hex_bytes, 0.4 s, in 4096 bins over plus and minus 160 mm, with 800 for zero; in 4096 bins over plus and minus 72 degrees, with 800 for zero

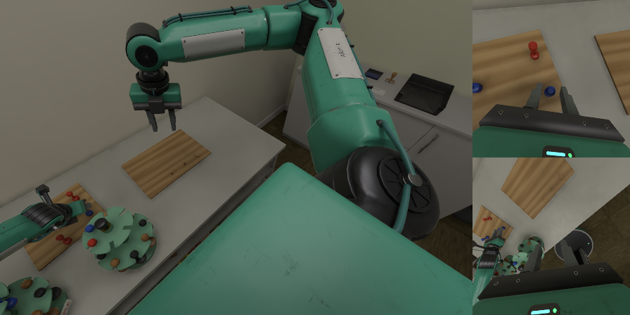R -204 369 413, -11 99 -1, 97 11 20, 39. L -596 701 317, -23 82 53, 91 0 41, 37. Base. Camera 770, 0 78 63, 100 0 0

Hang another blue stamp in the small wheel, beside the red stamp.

800800800800800800A5B8017FB807800800800DA3800800800
